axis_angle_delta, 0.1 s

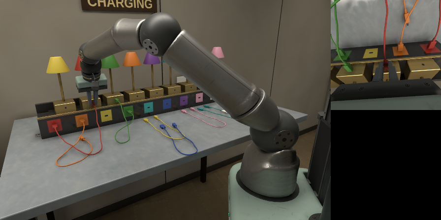R 699 -191 125, 28 -29 -91, 72 70 -1, 12. Base. Camera 178 584 377, 24 -92 -32, -97 -25 -3

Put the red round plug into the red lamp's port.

position: 0.1 0.0 0.0; rotation: -0.58 -0.82 -0.02 1.0; gripper: 2.6
base: 0.0 0.0 0.0
